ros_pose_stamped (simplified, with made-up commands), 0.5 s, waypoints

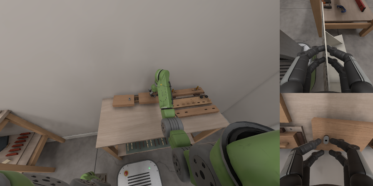R 613 -232 938, 25 1 -97, -2 100 1, 21, tips 18 -20 145, 18 17 145, -18 14 145, -18 -14 145. L -34 346 522, -70 3 -71, 6 100 -2, 0, tips 19 3 145, 18 -9 145, -18 -9 145, -18 4 145. Base. Camera 110 -13 1554, 65 -11 -75, -17 -98 0
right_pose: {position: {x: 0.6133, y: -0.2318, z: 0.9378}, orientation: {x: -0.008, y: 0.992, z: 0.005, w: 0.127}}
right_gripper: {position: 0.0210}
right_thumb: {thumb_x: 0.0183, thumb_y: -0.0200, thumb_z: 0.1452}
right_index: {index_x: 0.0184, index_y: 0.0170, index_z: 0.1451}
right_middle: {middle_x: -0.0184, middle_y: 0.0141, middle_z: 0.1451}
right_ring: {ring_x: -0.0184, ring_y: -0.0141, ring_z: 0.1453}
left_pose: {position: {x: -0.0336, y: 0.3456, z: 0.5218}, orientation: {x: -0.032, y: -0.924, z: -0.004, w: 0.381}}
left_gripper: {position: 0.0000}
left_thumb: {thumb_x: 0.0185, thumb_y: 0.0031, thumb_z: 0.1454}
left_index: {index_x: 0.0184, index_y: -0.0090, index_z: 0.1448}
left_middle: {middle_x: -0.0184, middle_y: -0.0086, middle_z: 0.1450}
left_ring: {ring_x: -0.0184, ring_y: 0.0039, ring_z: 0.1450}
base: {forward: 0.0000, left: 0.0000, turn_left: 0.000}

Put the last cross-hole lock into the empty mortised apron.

right_pose: {position: {x: 0.6136, y: -0.2315, z: 0.9511}, orientation: {x: -0.008, y: 0.992, z: 0.005, w: 0.127}}
right_gripper: {position: 0.0212}
right_thumb: {thumb_x: 0.0182, thumb_y: -0.0188, thumb_z: 0.1464}
right_index: {index_x: 0.0184, index_y: 0.0187, index_z: 0.1467}
right_middle: {middle_x: -0.0184, middle_y: 0.0192, middle_z: 0.1466}
right_ring: {ring_x: -0.0184, ring_y: -0.0191, ring_z: 0.1468}
left_pose: {position: {x: -0.0335, y: 0.3458, z: 0.5222}, orientation: {x: -0.031, y: -0.924, z: -0.005, w: 0.381}}
left_thumb: {thumb_x: 0.0181, thumb_y: -0.0229, thumb_z: 0.1284}
left_index: {index_x: 0.0184, index_y: 0.0280, index_z: 0.1173}
left_middle: {middle_x: -0.0184, middle_y: 0.0286, middle_z: 0.1189}
left_ring: {ring_x: -0.0184, ring_y: -0.0280, ring_z: 0.1230}
base: {forward: 0.0000, left: 0.0001, turn_left: 0.000}
